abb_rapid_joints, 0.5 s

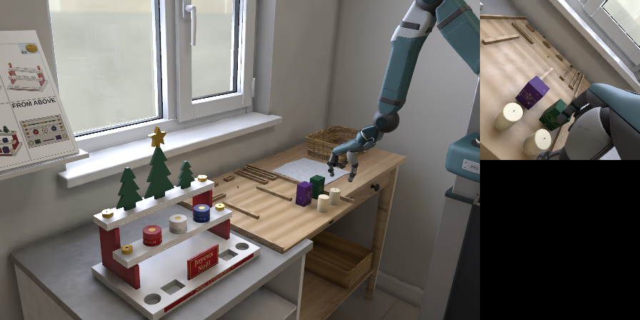R joints 86 36 138 -30 0, 105 -416 920, 0 0 -100, 7 -100 0, 32, tips 16 14 124, 15 79 126, 7 44 75. Torso joints 740. Base. Camera 1269 222 1439, -68 -64 -35, -70 72 3
MoveAbsJ [85.9,35.7,137.9,-30.3,0.0], vmax, fine, tool0;
g_MoveTo 32.3;
Set_thumb [15.6,14.4,124.3];
Set_index [15.4,79.4,125.7];
Set_middle [6.6,43.9,74.6];
Set_torso [739.8];
Set_base [0.0,0.0,0.0];

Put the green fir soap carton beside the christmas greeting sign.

MoveAbsJ [87.5,40.9,121.5,-19.1,-0.8], vmax, fine, tool0;
Set_index [15.4,79.5,125.7];
Set_middle [6.6,43.9,74.7];
